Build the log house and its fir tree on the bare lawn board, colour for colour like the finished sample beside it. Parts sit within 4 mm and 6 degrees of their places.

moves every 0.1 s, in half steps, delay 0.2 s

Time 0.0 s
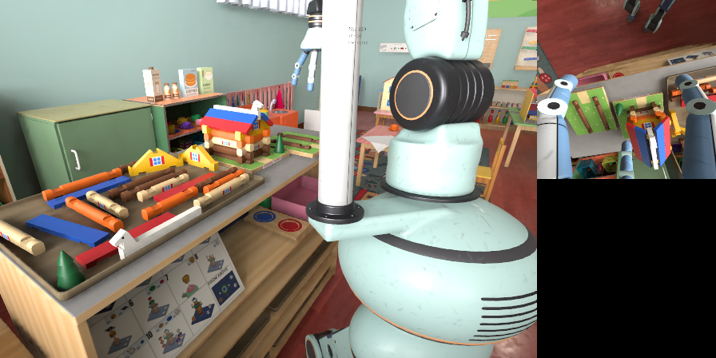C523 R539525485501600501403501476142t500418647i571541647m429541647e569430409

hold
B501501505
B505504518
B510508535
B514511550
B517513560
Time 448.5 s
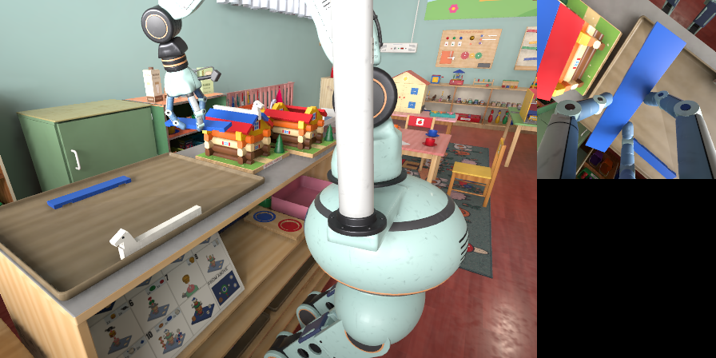C523 R456547462517595526457531415050t500470647i529518646m472519646e516439423

R565462578511502492500
R563462577512504495500
R563462577512504495500
R565460578512504495500
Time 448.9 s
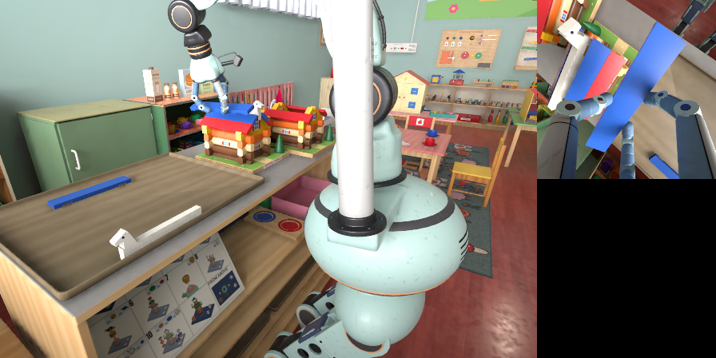C523 R471538480521592533456539419050t500470647i529518646m472519646e525436423

R565462578511504492500
R563464577511502492500
R562466579512502495500
R566468581512504495500
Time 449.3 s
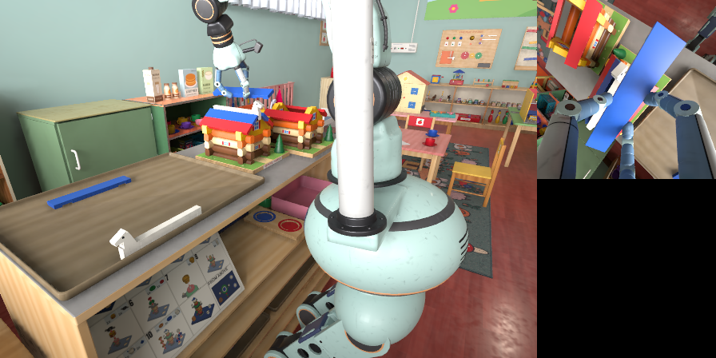C523 R487529499527588540456548424050t500470647i529518646m472519646e530434423

R566478581512504495500
R565492585512502495500
R565508585512502495500
R564522584512502495500
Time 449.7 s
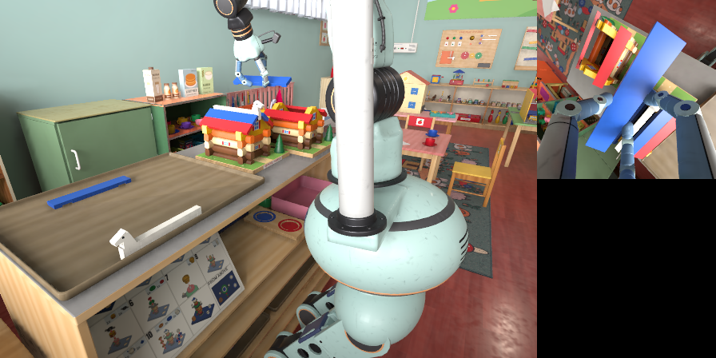C523 R502524517530584546456555429050t500470647i529518646m472519646e532434426

R558536581509502496500
R555550580506502497500
R549562574
R545570568503500499500
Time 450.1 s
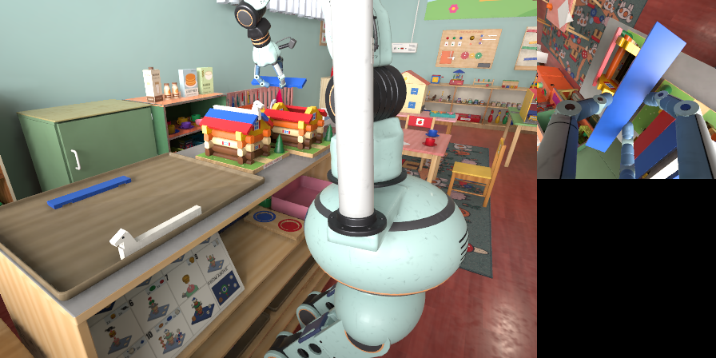C523 R515531535533580550456560433050t500470647i529518646m472519646e529438436

R535562553
R525552538
R515538526
R508524515
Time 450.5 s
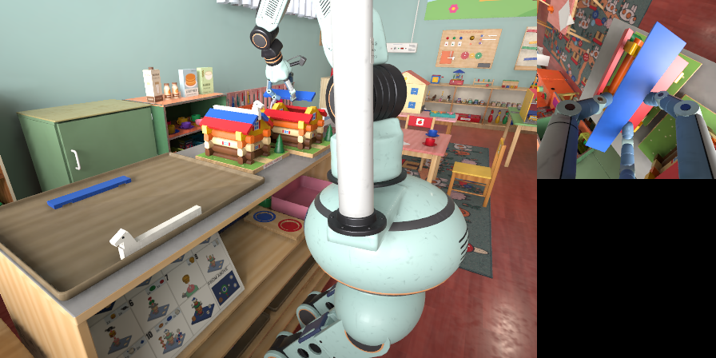C523 R524545547534580550456560433050t500470647i529518646m472519646e527444449

R504512509
R504508505
hold
R500502500
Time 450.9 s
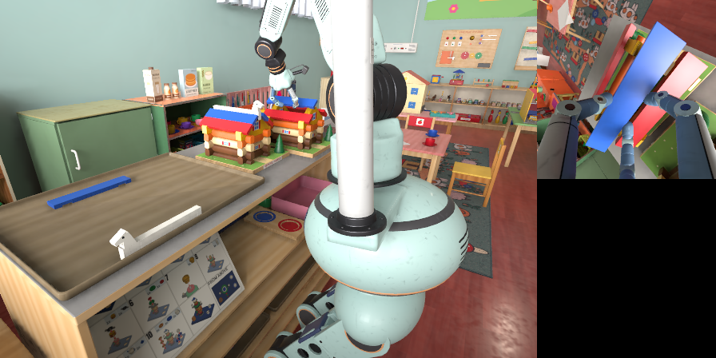C523 R525548549534579550457561433050t500470647i529518646m472519646e527446452

hold
hold
hold
R503504504503500499500
R506508506
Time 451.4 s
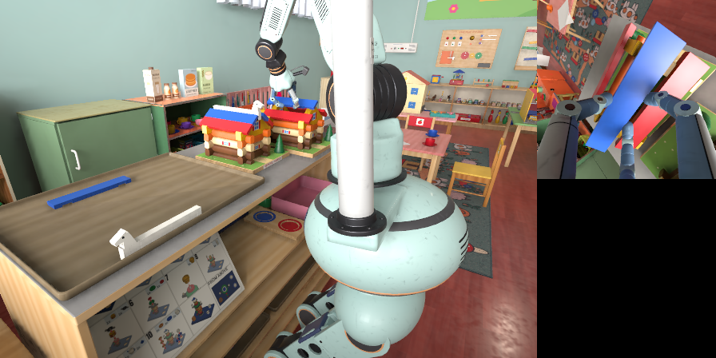C523 R525549549534579551457561434050t500470647i529518646m472519646e527446452

R506508506503500499500
R504506505
R503506504
R503506504
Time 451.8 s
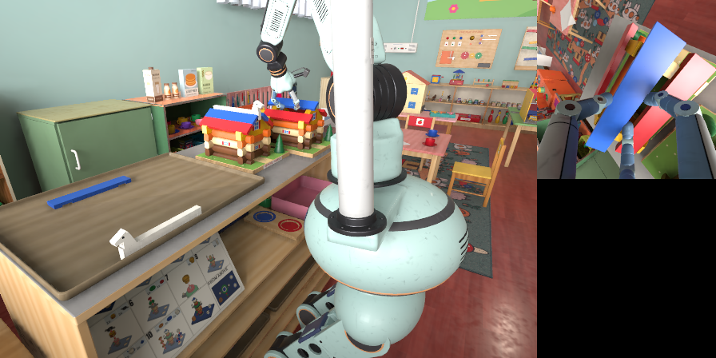C523 R526550551534578552457562435050t500470647i529518646m472519646e527447453

R503506504
R501504503
hold
R500500500
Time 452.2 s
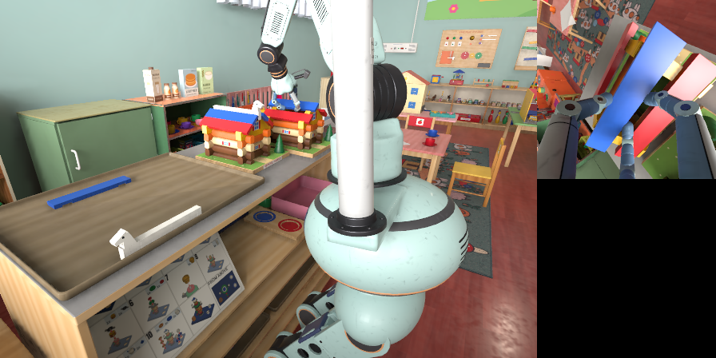C523 R527551551534578552457562435050t500470647i529518646m472519646e526448454

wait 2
Rt500501500i500499501m499499501
Rt500499500i499500500m501500500
Rt500498500i502501500m498501500
R501500503t500497500i504501500m497501500
Rt500491499i507502500m493502500
Ri508502500m492502500
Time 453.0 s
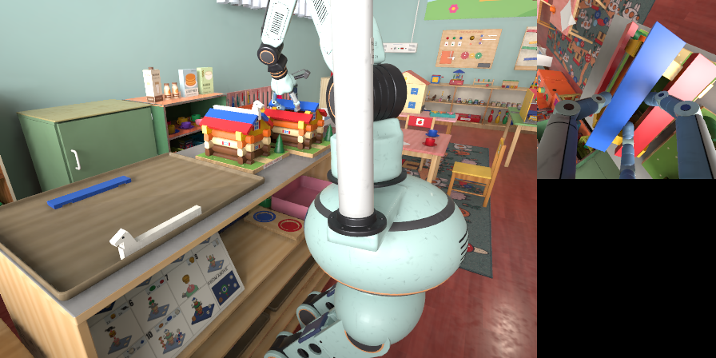C523 R527551551534578552457562435053t500467648i530520646m471520646e526448454

Rt500495499i505501500m494501500
Ri502500500
Rt500501500
R501498498
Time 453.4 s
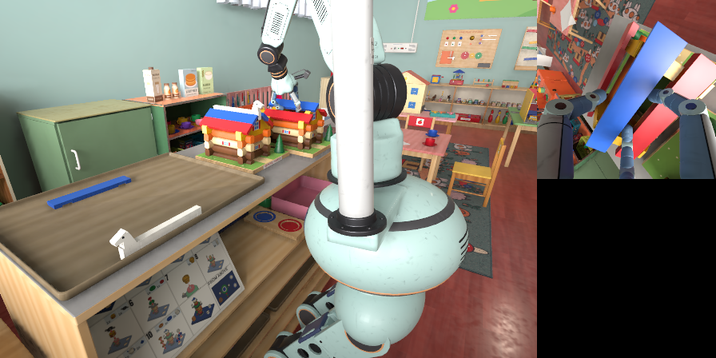C523 R527551552534578552457562435068t500459647i537522646m463522646e527448454

R499496497t500501500
R497494496
R495488493
R491482486
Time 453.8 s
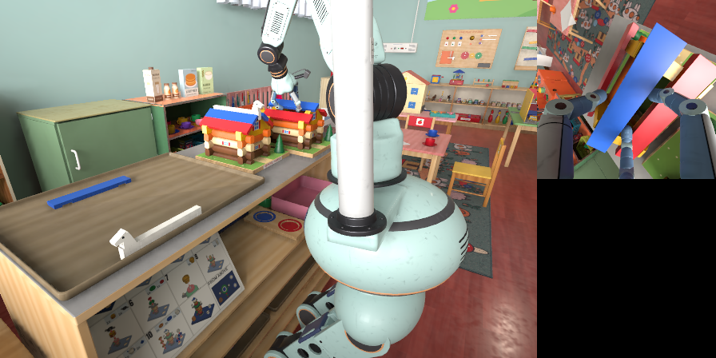C523 R527551551534578552457562435068t500460647i537521646m463522646e527447454

R489474483496500503500i498499500m502498500
R487464482493500505500m503498500
R491462484484500509500i498499500
R494468490476500514500
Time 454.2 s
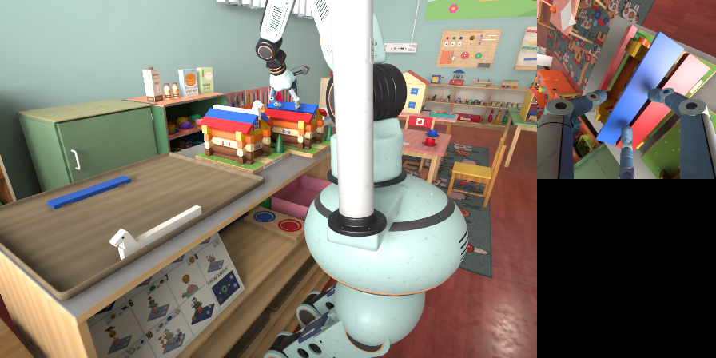C523 R525546548533579551456561434067t500460647i536521646m463521646e528444449

R496472495472500519500
R496472498471500521500
R496472498471500521500
R496470498468500521500
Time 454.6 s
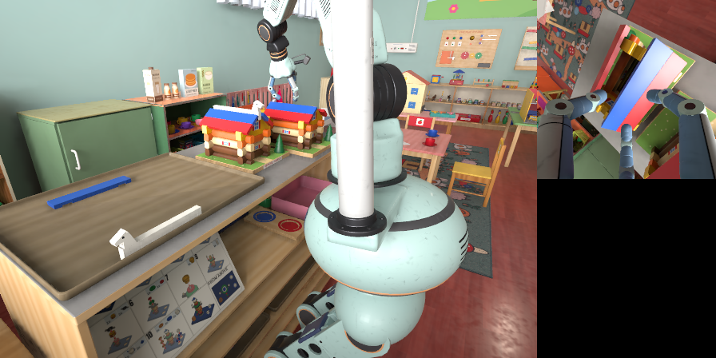C523 R523538545522592533450540423064t500460647i535520646m466520646e531443449

R498472499468500521500
R497474501471500521500
R498474499474500518500
R496472498479498514500
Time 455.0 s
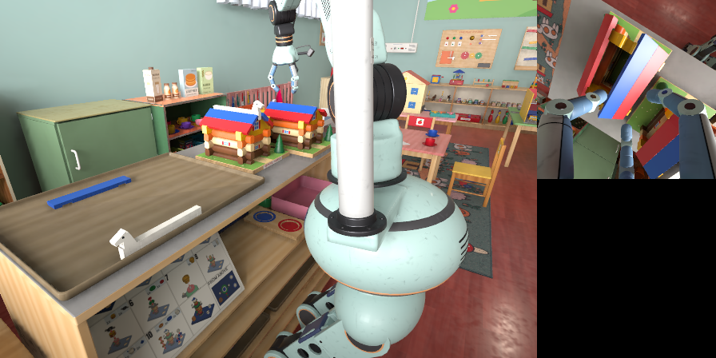C523 R522533545509599514446516418064t500460647i535520646m466520646e534446455

R498480499486498509500
hold
R501500498
hold
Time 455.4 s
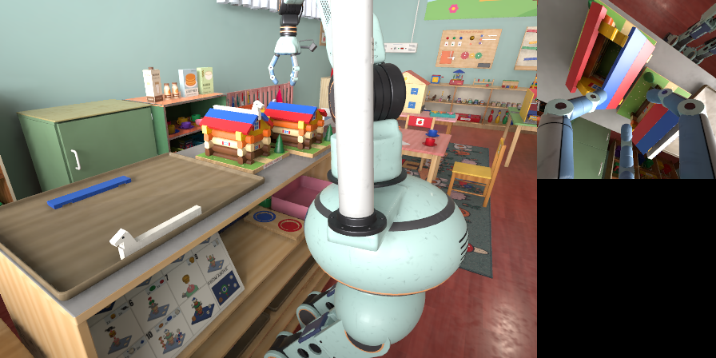C523 R522528544500600500446500416064t500460647i535520646m466520646e535448459

hold
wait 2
B500499500
B500498500
B500497500
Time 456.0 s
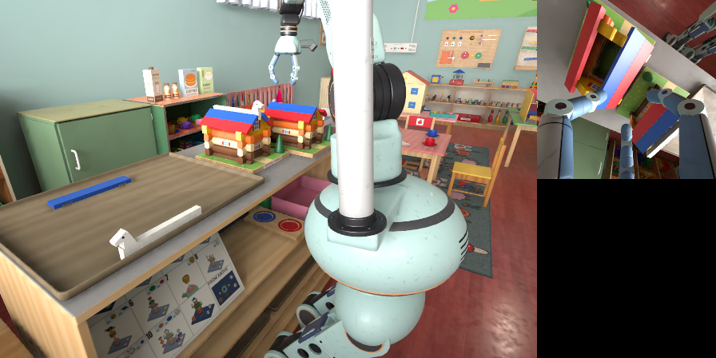C523 R522528544500600500446500416064t500460647i535520646m466520646e535448459

B500496500
B500495500
B500495500
B500495500
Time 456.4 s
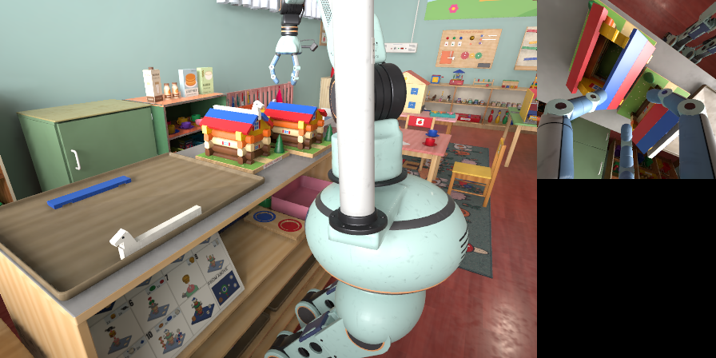C523 R523528545500600500446500416064t500460647i535520646m466520646e536448461

B500494500
B500493499
B501493499
B501492500
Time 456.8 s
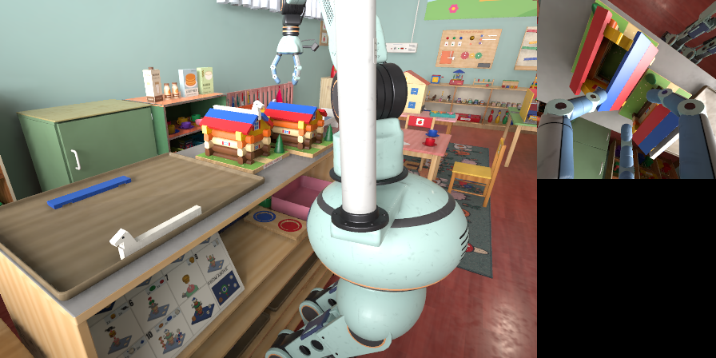C523 R524528547500600500446500416064t500460647i535520646m466520646e538448463

B500492500
B500491500
B500491500
B500491500
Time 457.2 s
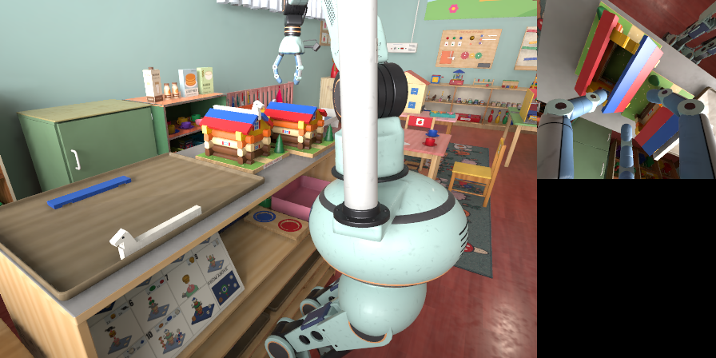C523 R527528551500600500445500416064t500460647i535520646m466520646e539448466

B500490500
B501490500
B501490499
B500490499
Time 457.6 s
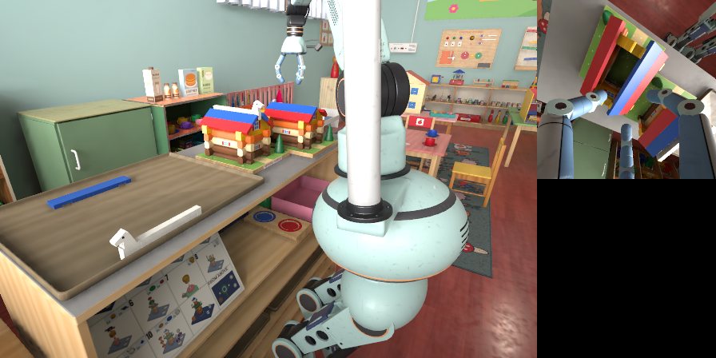C523 R529528554500600500445500416064t500460647i535520646m466520646e542448470

B500489500
B500489500
B500489500
B500489500
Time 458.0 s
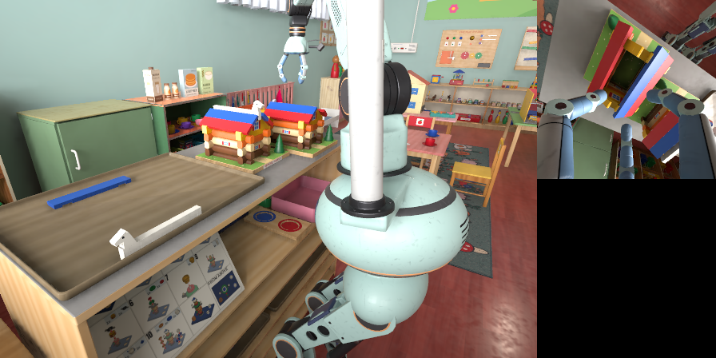C523 R531528558500600500445500416064t500460647i535520646m466520646e544448474

B500489500
B501489499
B501490499
B500490500
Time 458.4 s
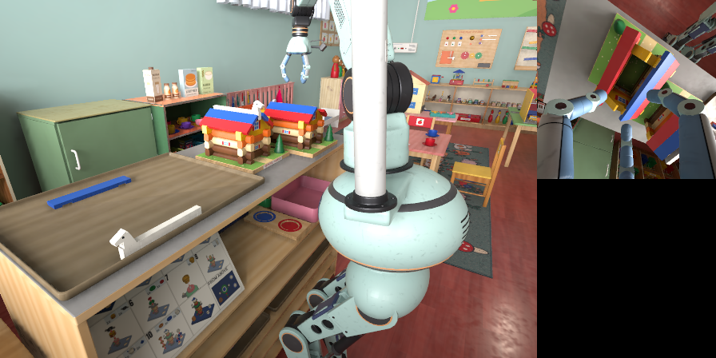C523 R534528562500600500445500416064t500460647i535520646m466520646e547448478

B500490500
B500490500
B500491500
B500491500
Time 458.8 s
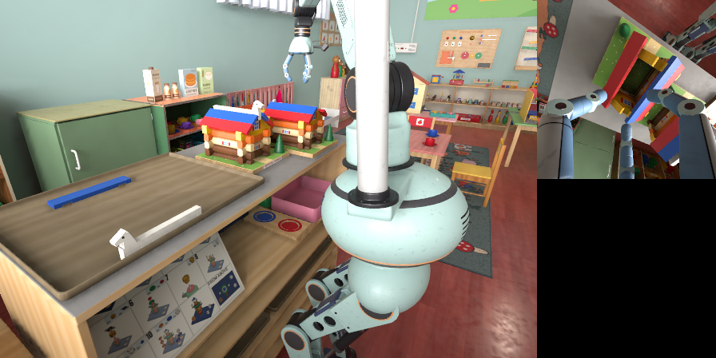C523 R537528567500600500445500416064t500460647i535520646m466520646e549448481

B501491499
B501492499
B500492500
B500493500
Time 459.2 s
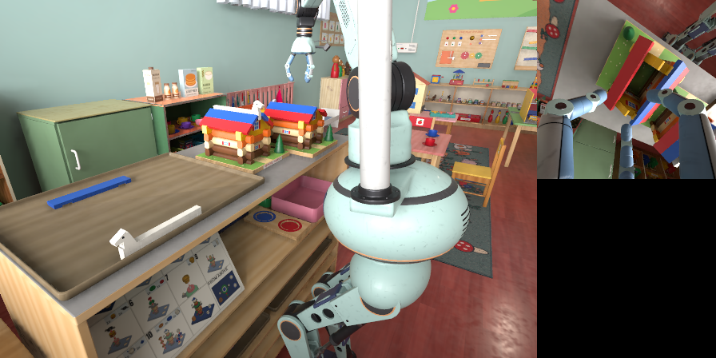C523 R539528570500600500445500416064t500460647i535520646m466520646e551448485

B500494500
B500494500
B500494500
B500495500
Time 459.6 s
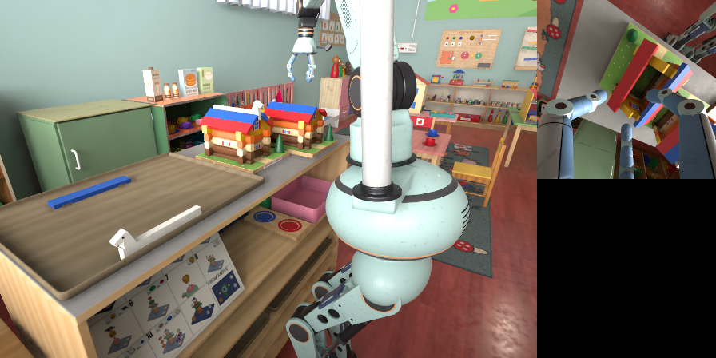C523 R540528572500600500445500416064t500460647i535520646m466520646e553448487

B500496500
B500497500
B500497500
hold
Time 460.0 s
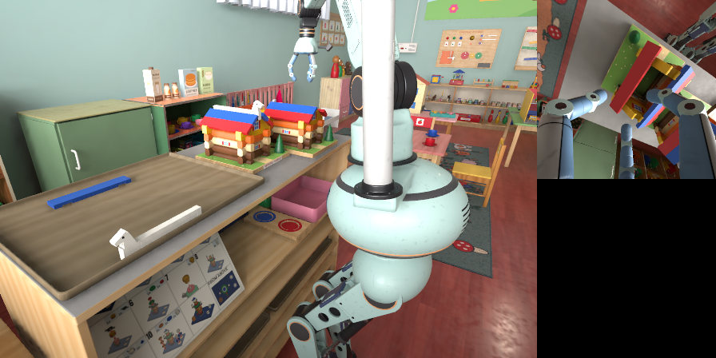C523 R541528573500600500445500416064t500460647i535520646m466520646e554448489

B500499500
hold
B500498500
B500496500
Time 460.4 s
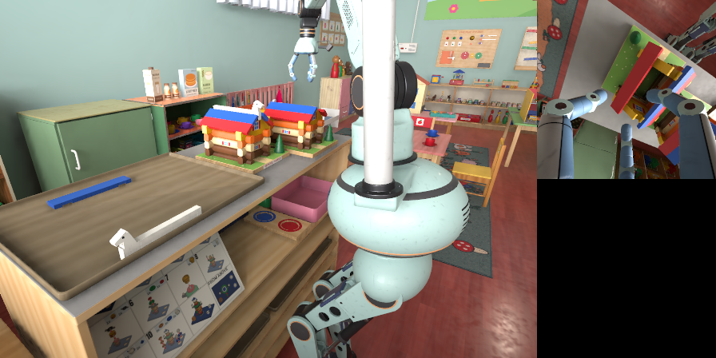C523 R541528574500600500445500416064t500460647i535520646m466520646e554448489

B500496500
hold
hold
hold
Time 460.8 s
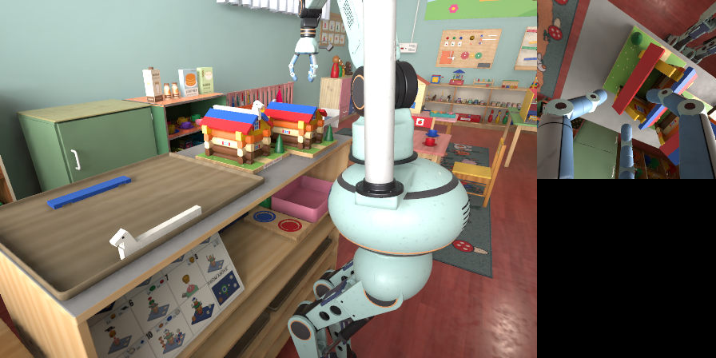C523 R542528575500600500445500416064t500460647i535520646m466520646e555448490

hold
hold
R504514502494500503500t500494500i505503500m495503500
R504526505486500509500
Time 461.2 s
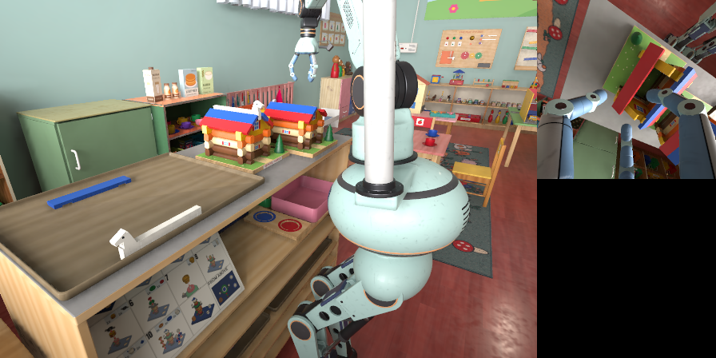C523 R542528575500600500445500416064t500460647i535520646m466520646e555448490

R505532507481500515500i504502500
R505534507474500518500
R508534507472500519500
R508534507472498519500
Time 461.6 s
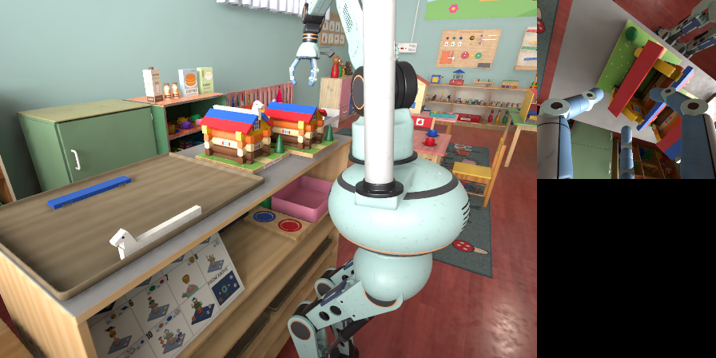C523 R543536576489598483446480418074t500454647i539523646m461523646e557455500

R506534506471498521500
R505534507471500521500
R505536507472500519500
R504538505472500519500
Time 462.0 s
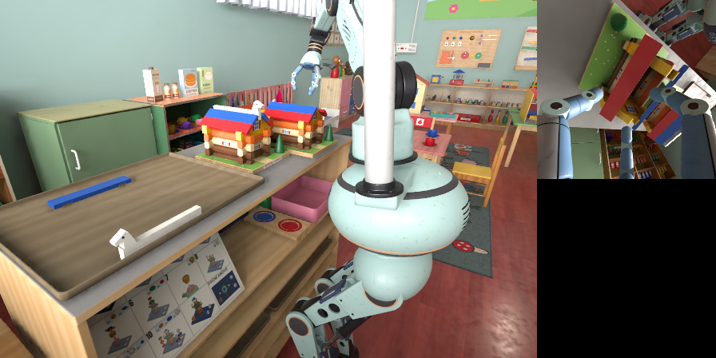C523 R544542576477591465451458424075t500454647i539523646m461523646e561469513

R500536496475500516500
R493534487482500513500
R491526486
R493518487
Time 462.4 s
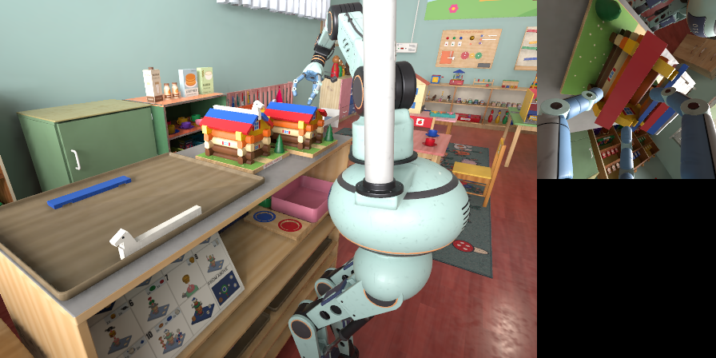C523 R544550575467579449457439433075t500454647i539523646m461523646e565483522

R496510491500500500500
R497506496
R498504499
hold
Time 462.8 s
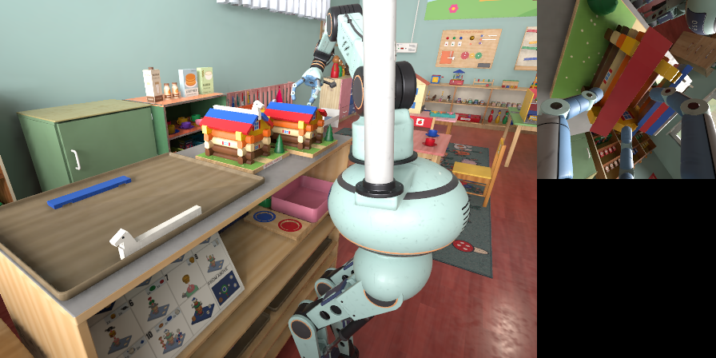C523 R542552573466579448458438434075t500454647i539523646m461523646e564482521

hold
hold
R496508495
R492516489
R493518487
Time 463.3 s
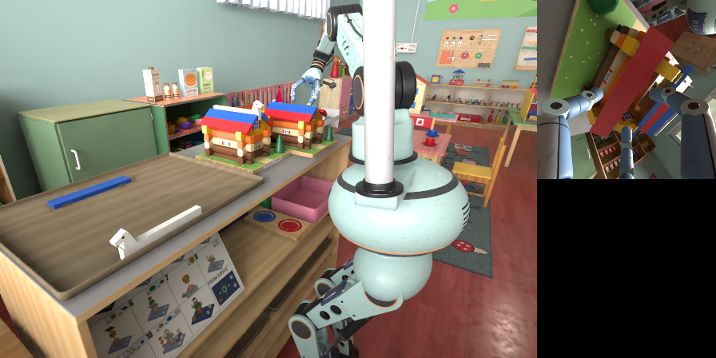C523 R542553573466579448457438434075t500454647i539523646m461523646e564482521

R494516490
R494514490
R495512493
hold
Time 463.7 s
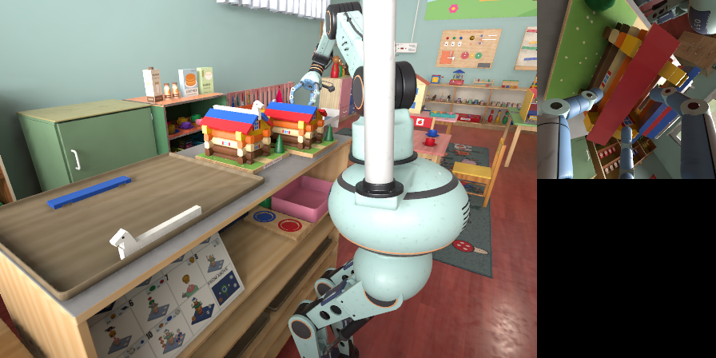C523 R540557570466579448458438434075t500454647i539523646m461523646e563480520

R498502499
hold
hold
Rt500511500i492495500m508495500
Rt500517500i490494500m510494500
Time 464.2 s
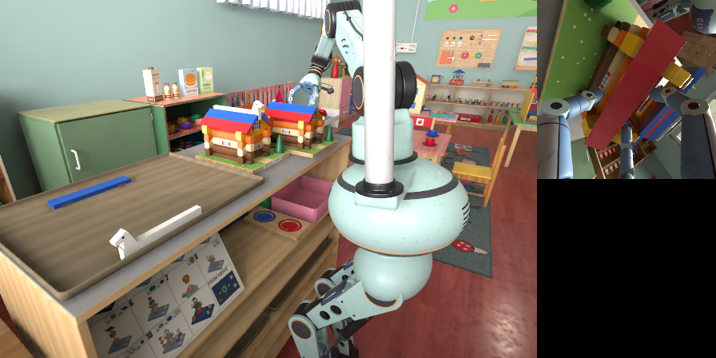C523 R540558570466579448458438434075t500454647i539523646m461523646e562480520

Ri491495500
hold
Rt500509499i496497500m504497500
Rt500512498i495495500m505496500
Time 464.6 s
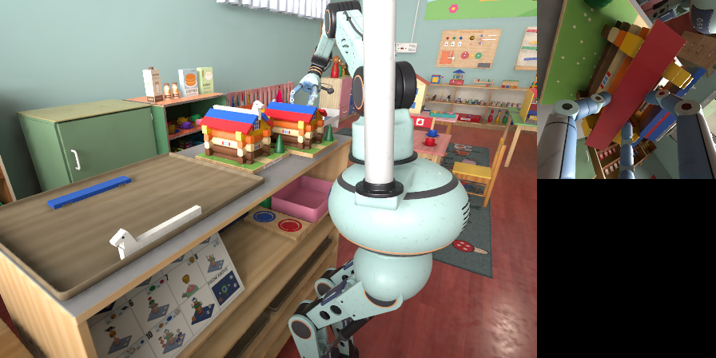C523 R540558570466579448458438434053t500468648i531519647m469519647e562480520

Rt500516497i494493499m506494500
Rt500517495i493491498m507491499
Rt500518494i493488497m507489498
Rt500519492i492486496m507486496
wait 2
R503496504
R503492506
R503490506501502498500
R504492505
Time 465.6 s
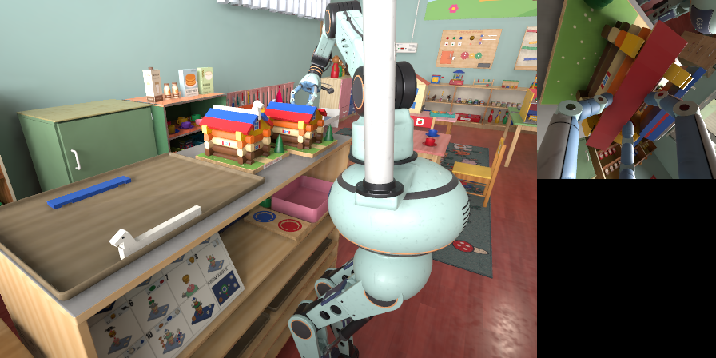C523 R540557570466579448458438434050t500470647i529519647m471519647e563481520

R503494504
R501496503
hold
hold
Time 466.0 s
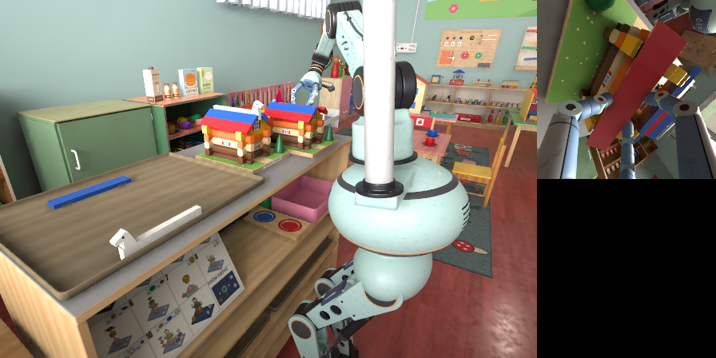C523 R541556571467579449456439434050t500470647i529519647m471519647e563481520

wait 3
R496504498
R494508494500498500500
R494510494
R496508495
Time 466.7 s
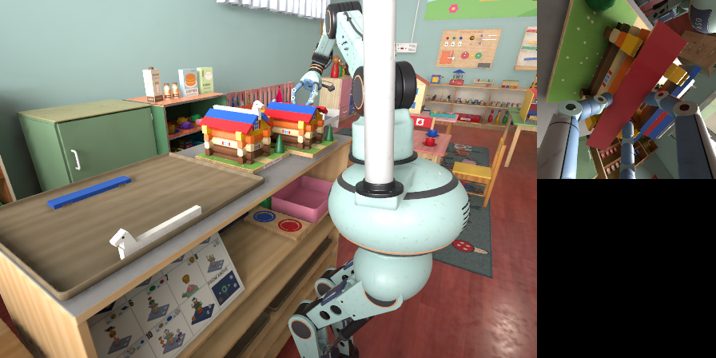C523 R540556571467579449457439434050t500470647i529519647m471519647e562481520

R498506495
R497504496
R497504496
R497504496
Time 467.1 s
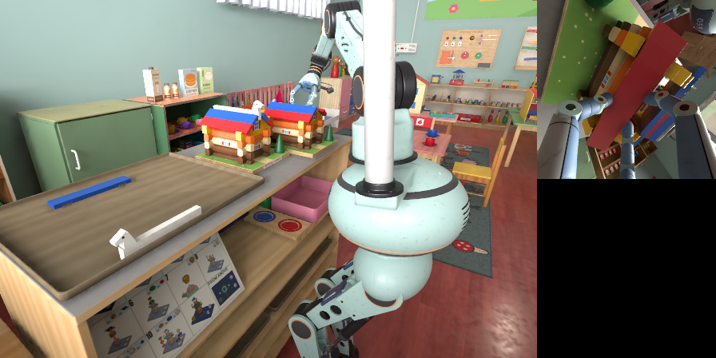C523 R540558570467579448457439434050t500470647i529519647m471519647e562480520

hold
hold
R500500500
hold
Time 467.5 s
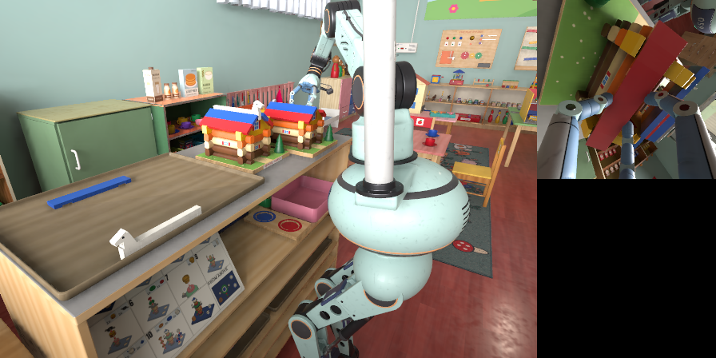C523 R539559569467579448457439434052t500468648i530519647m471519647e562480520

Rt500501499i500498499m500498499
Rt500501500i500499500m500499500
Rt500499500i501501500m499500500
Rt500498500i503501500m497501500
Rt500496499i505502500m496502500
Rt500489499i509504500m491504500
Ri506502500m494502500
Rt500495499i502499499m498500499
Rm501498499
